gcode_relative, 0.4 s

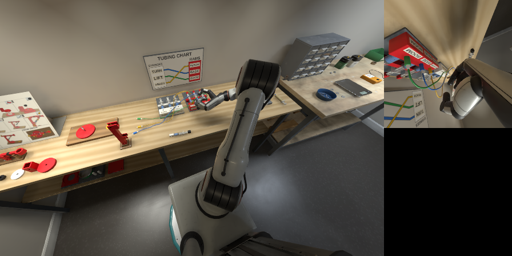R 647 -160 1006, 81 58 7, -36 60 -71, 13, tips 24 42 155, 24 91 157, 8 62 105, -14 57 94, -31 56 85. Base. Camera 10 127 1589, 55 -22 -81, -37 -93 0

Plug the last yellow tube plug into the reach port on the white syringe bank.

G91 G1 X-0.6 Y43.2 Z-2.5 A-10.7 B-10.8 C7.3 S12.9
